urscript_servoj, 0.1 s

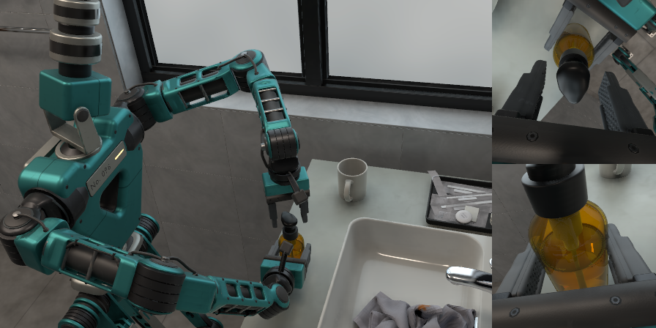R joints 89 9 -137 72 -133 -44 40, 474 105 52, -7 96 -26, 100 7 0, 64. L joints 105 27 -101 91 -77 86 -1, 476 94 167, 0 0 -100, -89 -45 0, 58. Torso joints 157. Camera 803 -792 1063, -33 72 -61, 93 34 -11
servoj([1.5586, 0.1638, -2.3867, 1.2519, -2.3238, -0.7682, 0.7061]) # right
rq_move(83) # right
servoj([1.8272, 0.4664, -1.7603, 1.5815, -1.3427, 1.4958, -0.0179]) # left
rq_move(97) # left
set_torso([0.157])

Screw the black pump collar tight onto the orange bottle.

servoj([1.5595, 0.1644, -2.3869, 1.2532, -2.3237, -0.7683, 0.7071]) # right
rq_move(111) # right
servoj([1.7892, 0.4653, -1.7980, 1.5941, -1.3776, 1.4386, 0.2346]) # left
rq_move(111) # left
